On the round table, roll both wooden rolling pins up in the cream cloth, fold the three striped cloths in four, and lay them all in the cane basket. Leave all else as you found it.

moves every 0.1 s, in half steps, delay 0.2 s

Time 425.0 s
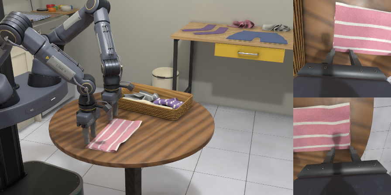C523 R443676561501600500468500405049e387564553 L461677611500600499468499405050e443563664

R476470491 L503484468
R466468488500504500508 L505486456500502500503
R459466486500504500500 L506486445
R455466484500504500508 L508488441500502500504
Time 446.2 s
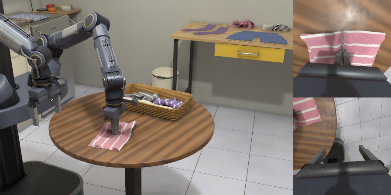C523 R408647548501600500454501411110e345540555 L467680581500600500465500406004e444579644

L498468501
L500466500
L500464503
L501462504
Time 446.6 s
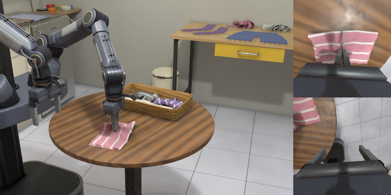C523 R407647548501600500455501411110e345540555 L467674581500600499465499406002e443575645

L502458506
L503456508
L506454508
L507452510
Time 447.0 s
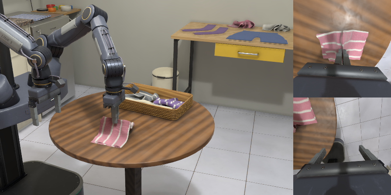C523 R407647548501600500455501411110e345540555 L467667582500600499465500406002e442571647

L508452511e502486519
L508452514
L511454514
L510456513
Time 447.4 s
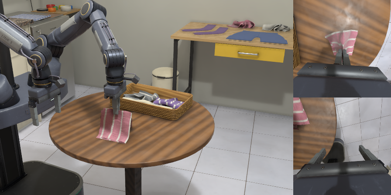C523 R407647548501600500455501411110e345540555 L468657583500600499465499406002e441567650

L512456513501502502500
L515456516501506502500
L520456520500512500500
L522456523499514498500
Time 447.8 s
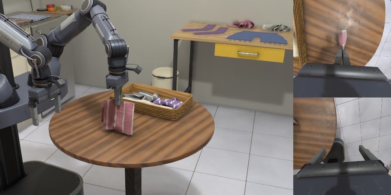C523 R407647548501600500455501411110e345540555 L471648586500600500464500407002e440564654

L522458523500516500500
L523460520500516500500
L518470517500514500500
L514478515500510500500
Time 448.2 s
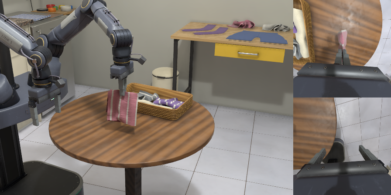C523 R407647548501600500455501411110e345540555 L476639590500600499456499410002e440562658

L507486510500506500500
hold
hold
hold
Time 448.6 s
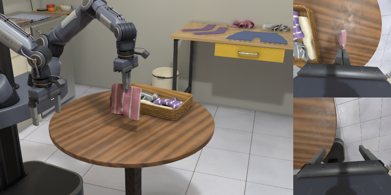C523 R407647548501600500455501411110e345540555 L479634593500600499449499414002e440561660

hold
hold
hold
hold
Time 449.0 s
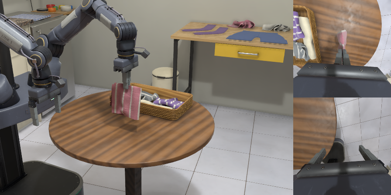C523 R407647548501600500455501411110e345540555 L479634593500600499449499414002e440561660

hold
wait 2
L509498508502506499500
L521498514503512498500
L530498520505516496500
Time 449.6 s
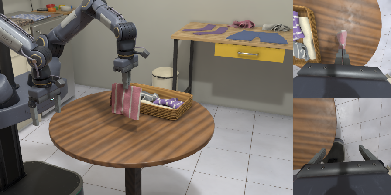C523 R407647548501600500455501411110e345540555 L479634593500600500448499414002e440561660

L535498524505520496500
L540498527506522495500
L544498529506524495500
L548496531505526494500
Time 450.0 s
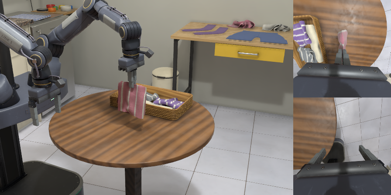C523 R407647548501600500455501411110e345540555 L486634597502600503438503422002e442563660

L550496533505528494500
L554496535507528492500
L555498534506530491500
L558496534506530491500
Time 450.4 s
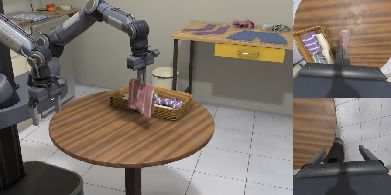C523 R407647548501600500455501411110e345540555 L496634603507600506425509435002e444565661

L556496535506530491500
L555496534506530491500
L555498534504530489500
L551498532504528489500
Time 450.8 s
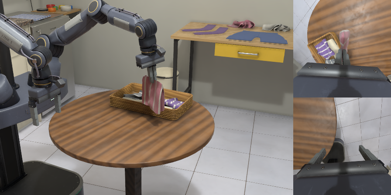C523 R408647548501600500455501411110e345540555 L508633610514599508413516453002e446568662

L546496528504526489500
L546496528504526489500
L545500526502526489500e513512520
L546500525502528489500e514514525
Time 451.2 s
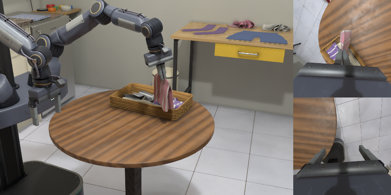C523 R408647548501600500455501411110e345540555 L519633616523597507407524471002e448569665

L546502525502528489500
L546502525500528487500
L546504525500528487500
L546504525499528486500
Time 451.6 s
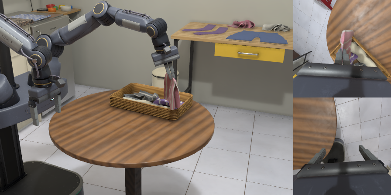C523 R408647548501600500455501411110e345540555 L529634621531595503406532490002e450571670

L545506524499526486500
L544506522499526486500
L541506522499526486500
L538508521498526487500
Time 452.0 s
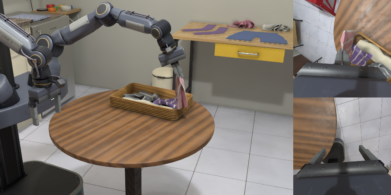C523 R408647549501600500455500411110e345540555 L539635626540591496409541508002e452573675

L536508521496524488500
L532508519496522488500
L529510518496520488500
L525512516496518488500
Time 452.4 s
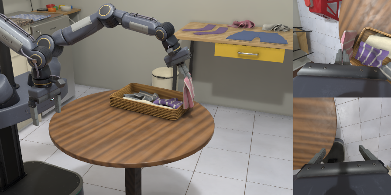C523 R408647549501600500455500411110e345540555 L547637630547587486416549523002e454576681

L522512516496516488500
L517514512496514488500
L515518514494514489500
L512524513494514489500
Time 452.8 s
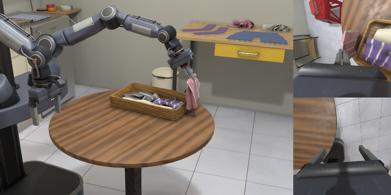C523 R408647549501600500455500411110e345540555 L552640633552583478424556532002e456579687

L511528514494512489500
L506528508496508491500
L504528505498506494500
L496526505
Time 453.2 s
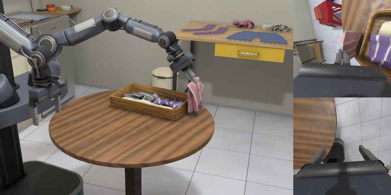C523 R408647549501600500455500411110e345540555 L555645636555578470431563536002e457582693

L488522507
L477516512
L469516516
L463518518
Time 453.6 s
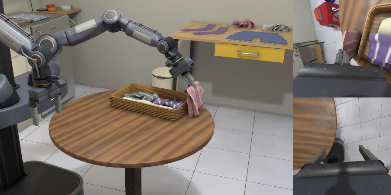C523 R408647549501600500455500411110e345540555 L554651637556577469433564537002e457584695

L462516519
L460516520
L462516519
L463518518
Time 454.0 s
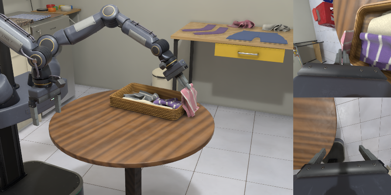C523 R408647549501600500455500411110e345540555 L547654641556577469433564537002e455580699

L463522518
L463522518
L463522518
L465520516
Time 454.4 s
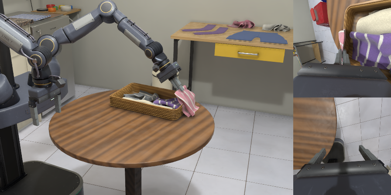C523 R408647549501600500455500411110e345540555 L540659644556577469433564537002e452575702

L466520515
L472514513
L478510511
L488506507
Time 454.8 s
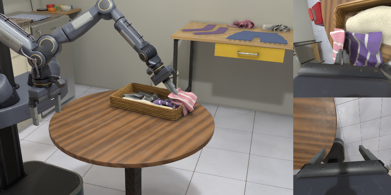C523 R408647549501600500455500411110e345540555 L533663648556577469433564537002e449571702

hold
hold
hold
hold
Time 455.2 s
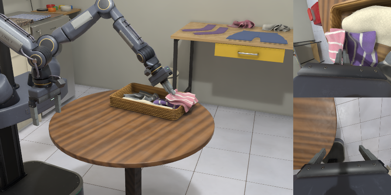C523 R408647549501600500455500411110e345540555 L531665649556577469433564537002e449569701

hold
hold
hold
hold
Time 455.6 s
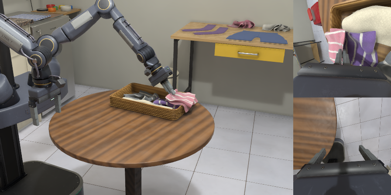C523 R408647549501600500455500411110e345540555 L531665649556577469433564537002e449569701

hold
hold
hold
hold
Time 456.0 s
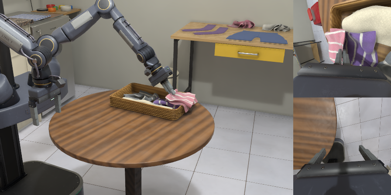C523 R408647549501600500455500411110e345540555 L531665649556577469433564537002e449569702

hold
L495496496500502500500
L491496494500504500500
L487494492499506498500
L486494491499508498500
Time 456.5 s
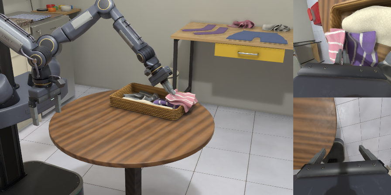C523 R408647549501600500455500411110e345540555 L531664648556577469433564537002e449569702

L484494489500508500500
L483496490500508500500
L482496493500506500500
L483496498500506500500
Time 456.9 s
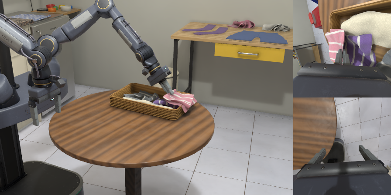C523 R408647549501600500455500411110e345540555 L529664647555576466435565540002e448569704

L486498501
L485502504500502500500
L482506506500502500500
L480506507
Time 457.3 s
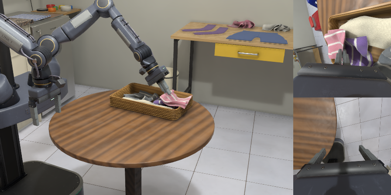C523 R408647549501600500455500411110e345540555 L526663646553576464437565543002e447569705

L483506508500502500500
L486504505
hold
hold
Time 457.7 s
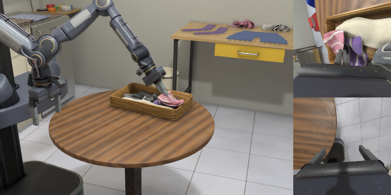C523 R408647549501600500455500411110e345540555 L522665647553576463437564543002e446567705

hold
L494502505
L489504508500498500500
L487506512500496500500
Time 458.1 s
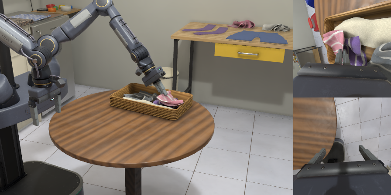C523 R408647549501600500455500411110e345540555 L522665647553576463437564544002e446567705

L485504514500494500500
L484508515500494500500
L485508514500494500500
L487508512
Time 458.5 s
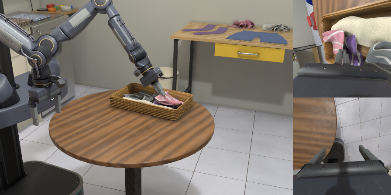C523 R408647549501600500455500411110e345540555 L519667650554577464436564542002e445564702

L490508510502496499500
L490510510503496500500
L490512507
L490512510502498503500
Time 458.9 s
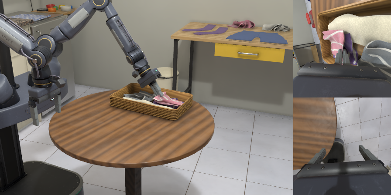C523 R408647549501600500455500411110e345540555 L517669652555577466434564540002e444561694

L490512507502498503500
L492510506502498503500
L494506505
L495502504
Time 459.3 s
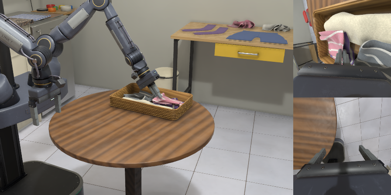C523 R408647549501600500455500411110e345540555 L515672654554578469432562539002e444560691

hold
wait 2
L500498497500500500512
L502496499500500500525
L503494498
